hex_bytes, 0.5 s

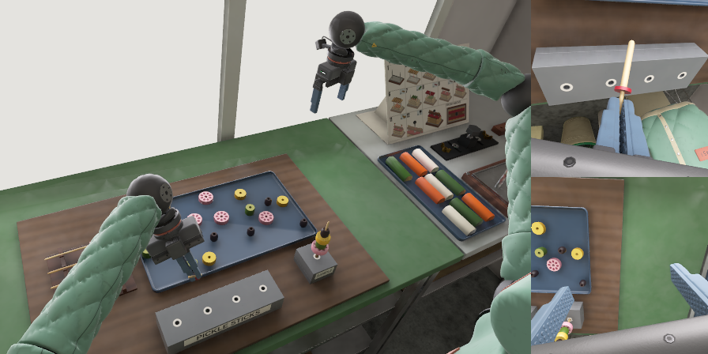R 252 611 1000, 0 100 0, 73 0 69, 110. L -63 788 524, 45 85 -26, 86 -35 36, 3. Base. Camera 1809, 8 67 73, 99 -12 0

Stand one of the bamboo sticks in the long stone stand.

800807802800800800000700ACC8DD74B5CD42FF7C800800800
